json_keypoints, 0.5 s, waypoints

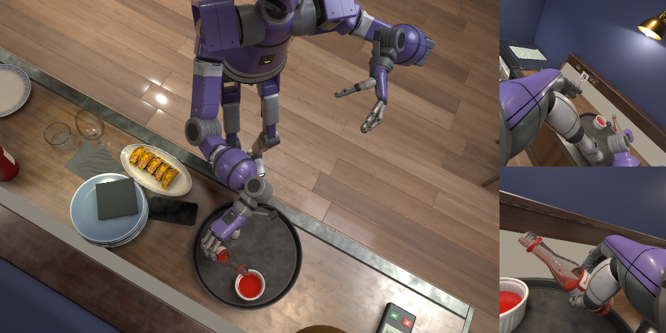R 646 -327 93, 50 -33 -80, 20 -86 48, 39, tips 16 19 125, 20 72 125, 5 72 125, -13 71 122. L 422 93 383, 24 -86 -46, -97 -26 -3, 96, tips 15 12 123, 21 -106 124, 4 -106 125, -13 -107 122. Camera 873 -424 1333, -35 19 -92, 28 96 9
{"right": {"points": [586.4, -287.4, 189.6, 640.2, -302.5, 79.4, 651.7, -352.5, 107.4], "thumb": [16.3, 18.6, 124.5], "index": [20.3, 72.1, 125.1], "middle": [4.5, 72.1, 125.0], "ring": [-12.6, 71.5, 122.3]}, "left": {"points": [393.0, 195.2, 438.0, 365.6, 77.8, 381.3, 477.7, 107.4, 384.3], "thumb": [15.1, 12.0, 123.1], "index": [21.1, -105.6, 124.2], "middle": [4.0, -106.2, 125.3], "ring": [-12.5, -106.9, 121.5]}}

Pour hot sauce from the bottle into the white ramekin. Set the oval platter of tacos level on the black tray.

{"right": {"points": [547.9, -312.8, 193.8, 634.5, -314.3, 108.0, 637.2, -355.3, 122.5], "thumb": [16.8, 49.6, 115.6], "index": [20.5, 55.1, 121.1], "middle": [4.5, 63.3, 122.4], "ring": [-11.7, 67.0, 121.3]}, "left": {"points": [392.6, 195.2, 438.1, 365.3, 77.7, 381.4, 477.3, 107.4, 384.4]}}
